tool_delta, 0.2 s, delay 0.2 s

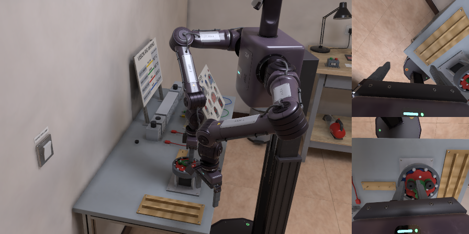R 100 932 1371, -1 100 0, -13 0 -99, 29. L 145 898 1075, 1 100 1, -47 0 88, 109. Base. Camera 1069, 1 47 88, 100 -3 0

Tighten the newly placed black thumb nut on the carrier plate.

R500500499500501494489 L500500500 B500500500
